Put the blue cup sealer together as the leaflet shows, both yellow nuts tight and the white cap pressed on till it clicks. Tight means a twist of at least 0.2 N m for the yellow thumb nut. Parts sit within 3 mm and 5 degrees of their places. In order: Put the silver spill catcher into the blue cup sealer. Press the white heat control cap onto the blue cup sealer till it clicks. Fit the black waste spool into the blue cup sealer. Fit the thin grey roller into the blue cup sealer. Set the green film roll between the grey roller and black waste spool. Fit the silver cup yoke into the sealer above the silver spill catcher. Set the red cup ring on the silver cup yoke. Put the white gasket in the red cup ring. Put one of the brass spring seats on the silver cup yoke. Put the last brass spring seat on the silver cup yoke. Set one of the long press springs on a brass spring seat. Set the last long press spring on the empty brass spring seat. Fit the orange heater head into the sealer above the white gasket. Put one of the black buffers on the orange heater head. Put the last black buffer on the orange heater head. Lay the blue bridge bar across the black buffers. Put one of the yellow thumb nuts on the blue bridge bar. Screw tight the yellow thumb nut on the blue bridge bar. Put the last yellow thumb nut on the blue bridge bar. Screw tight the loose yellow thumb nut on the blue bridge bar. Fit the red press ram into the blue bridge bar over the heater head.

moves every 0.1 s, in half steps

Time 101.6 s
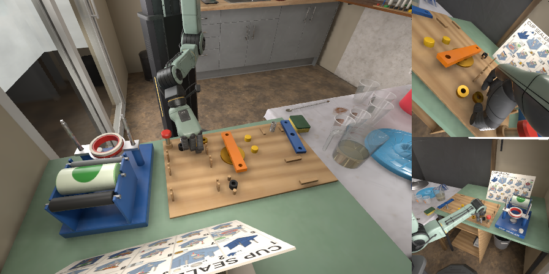C544 R488632375501600498543497410024t522526629i522586631m508553590r486548580e486574486

R500512500
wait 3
R500502500t501501500
R500504500t500502500i500498500
Rt500505500i500495500
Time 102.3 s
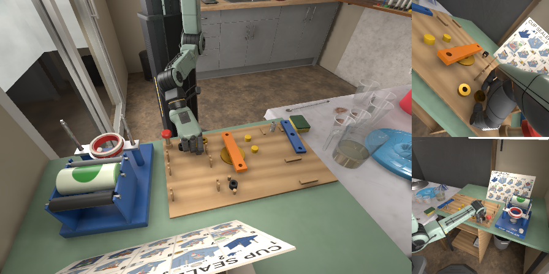C544 R488634375501600497543497410024t522527629i522586631m508553590r486548580e486574486

hold
Ri500495500
R500504500t500502500i500495500
Rt500502500i500495500
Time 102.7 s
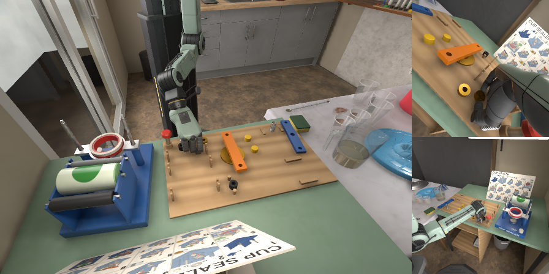C544 R488634375501600497543497410017t522531629i523581630m508553590r486548580e486574486

Rt500502500i500495500
Rt500503500i500495500
Rt501500500i500499500
Rt501503499i501497499m500500498r500500498
Rt501506498i501494497m500500496r500500496
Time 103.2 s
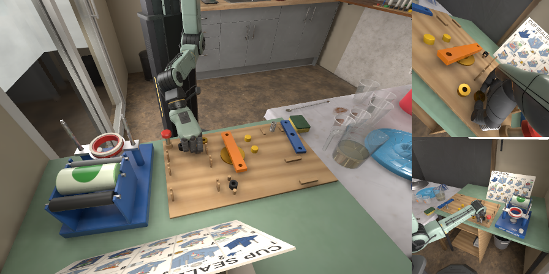C544 R488634375501600497543497410013t522532628i524577630m508553589r486548579e486574486

Rt500507498i501493497
R500506500t500508498i501491497m500500496r500500496
Rm500500496r500500497
R500504500m500500496r500500497
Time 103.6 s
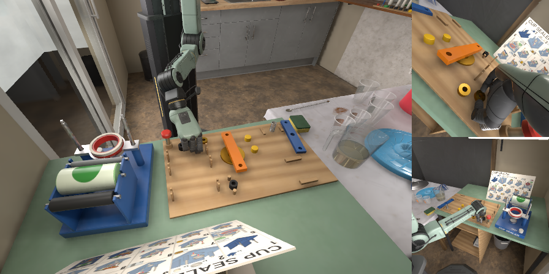C544 R488634375501600497543497410011t523534628i524576630m508553584r486548575e486574486

Rm500500496r500501497
hold
Rm500500496r500501497
hold
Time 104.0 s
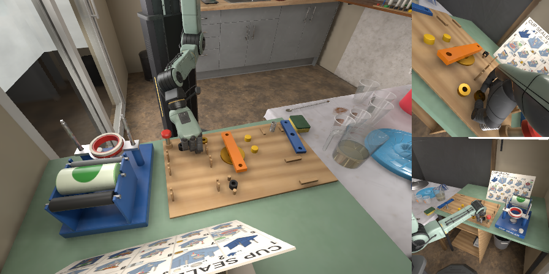C544 R488634375501600497543497410011t523534629i523576630m508553580r486549571e486574486

R500502500m500501497r500501497
R500492500
R500478500
R500456500t500507497r500501499
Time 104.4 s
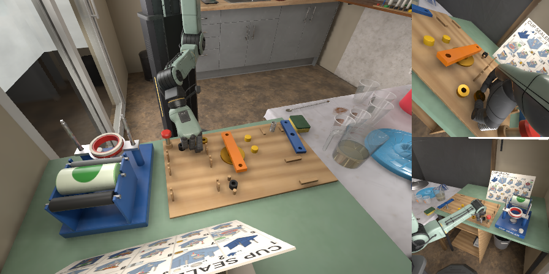C544 R488633375501600497543497410012t523534629i523576631m508554576r486550568e486574486

R498442502
R482428501500504500500
R464422501502510500500
R440428500502516498500
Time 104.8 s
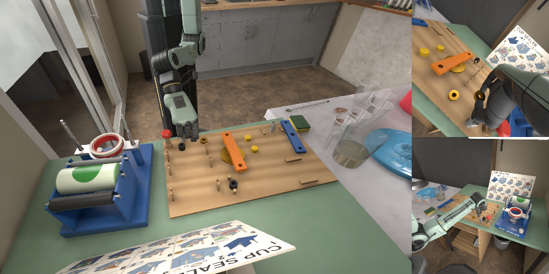C544 R486619376501600497541497409012t523534629i523576631m508554576r486551567e486574486

R420438499500520500500
R410442499500522500500
R408442501502524500500
R410442499502524502500
